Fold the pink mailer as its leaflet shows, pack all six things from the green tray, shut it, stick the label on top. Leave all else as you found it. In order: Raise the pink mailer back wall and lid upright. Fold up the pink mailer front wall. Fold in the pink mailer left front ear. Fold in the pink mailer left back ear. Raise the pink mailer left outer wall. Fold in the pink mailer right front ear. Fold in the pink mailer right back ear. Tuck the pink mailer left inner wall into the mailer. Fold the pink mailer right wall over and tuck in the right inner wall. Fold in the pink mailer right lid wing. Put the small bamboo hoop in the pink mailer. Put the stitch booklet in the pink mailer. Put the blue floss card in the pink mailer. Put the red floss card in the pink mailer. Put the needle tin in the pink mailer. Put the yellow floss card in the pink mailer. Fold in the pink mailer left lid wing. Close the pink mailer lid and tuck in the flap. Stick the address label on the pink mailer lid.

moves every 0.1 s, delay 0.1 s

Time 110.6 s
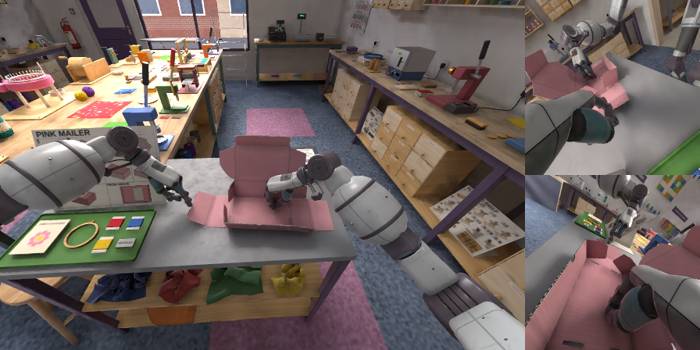C542 R514644372491600503405491531000t520556651i530564654m507561653e611624282 L416636373494600500400494505000t544405617i539373652m507450581e351577278 E500542

Li502472487
Li503471487
Li503469485
Li503469484
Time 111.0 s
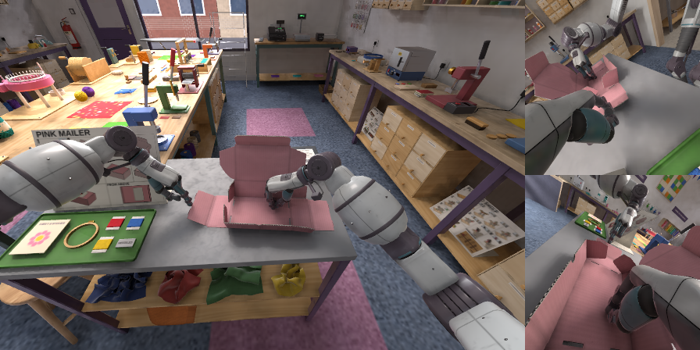C542 R514644372491600503405491531000t520555651i530564654m507561653e611624282 L415636373495600501400495506000t544405617i539370652m507450581e351577277 E500542

hold
L510508503i503469483
Li504471484
hold
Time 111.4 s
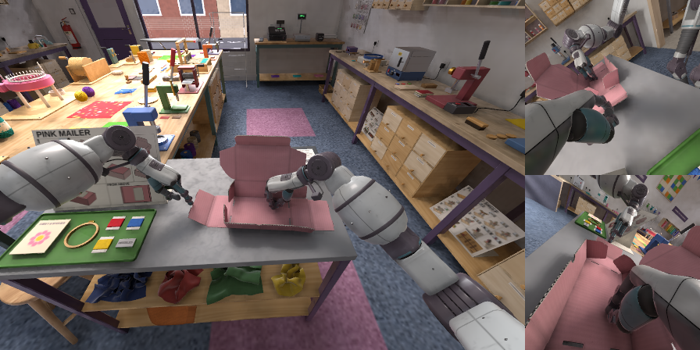C542 R514644372491600503405491531000t520555651i530564654m507561653e611624282 L415635373497600501400497506000t544405617i539366650m507450581e351577277 E500542

hold
Li501492495
Li500498499
Li499504503
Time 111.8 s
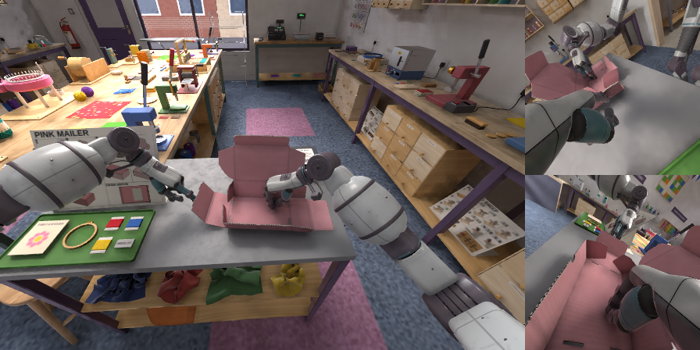C542 R513644372491600503405490531000t520556651i530564655m507561653e610624281 L417637373495600501400495506000t544405617i543338635m507450581e351577278 E500542

Li500501501
Li500503502
Li500505502
hold
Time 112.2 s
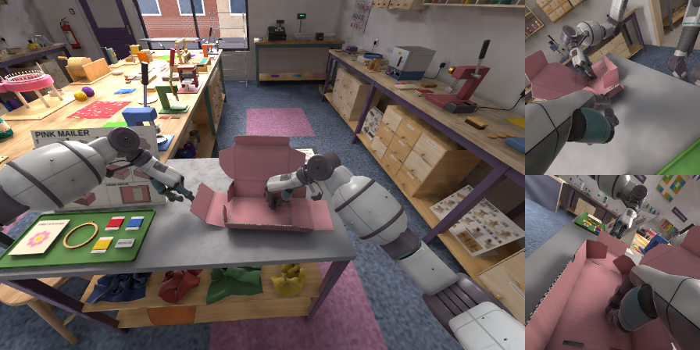C542 R513644372491600503405490531000t520556651i530564655m507561653e610624281 L417637373495600501400495505000t544405617i542344640m507450581e351577278 E500542

L504499503499500499500i499508504
L512490502499500497500i499507503
L520482502499500495500i499508504
L524479502499500494500i499506502e501496504
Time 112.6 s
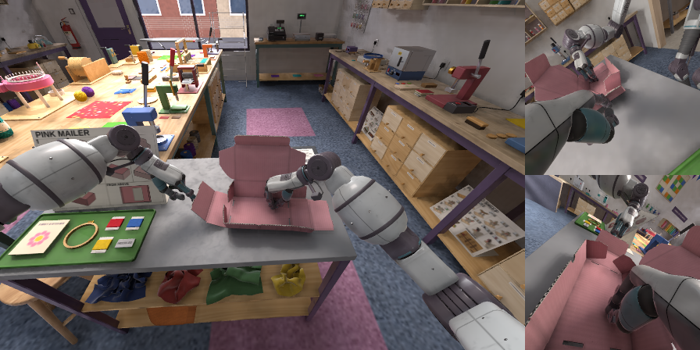C542 R513644372491600503405490531000t520556651i530564654m507561653e611624281 L420633373497600501400497505000t544405617i541356646m507450581e351577278 E500542

L525479502499500494500i499505502
L527481502499500495500i499504502
L529483502i500500501
L533486501i500501501
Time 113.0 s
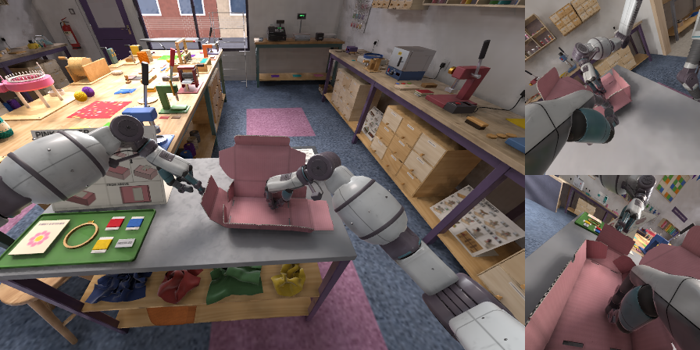C542 R513644372491600503405490531000t520556651i530564654m507561653e611624281 L431624372504600500400504505000t544405617i540364649m507450581e352576280 E500542

L535489501i500501501
L537494502e510501513
L531498502
L518501503i500499499
